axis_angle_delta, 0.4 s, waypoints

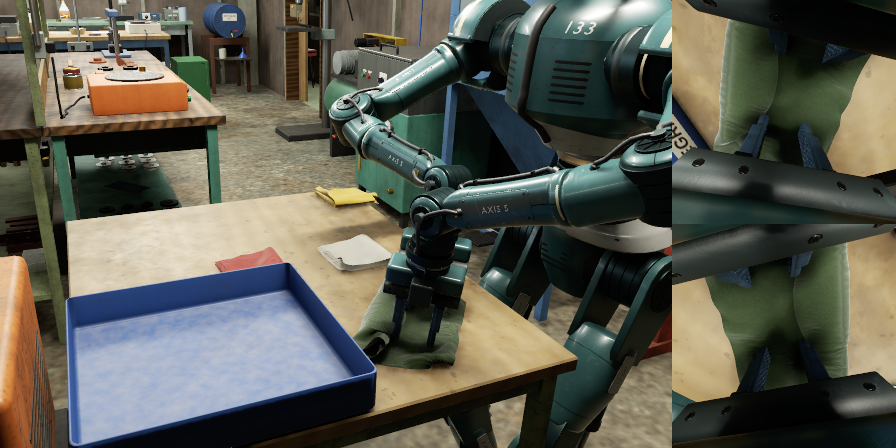R 344 23 17, 14 0 -99, 76 -64 11, 41. L 410 93 17, 3 -13 -99, -74 66 -10, 42. Base. Camera 891 757 518, -43 -83 -37, -89 45 2

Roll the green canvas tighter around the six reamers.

right position: -0.2 0.0 -0.5; rotation: -0.34 0.93 0.11 0.3; gripper: 4.3
left position: -0.1 0.2 -0.5; rotation: 0.52 0.82 0.25 0.4; gripper: 4.3
base: 0.0 0.0 0.0
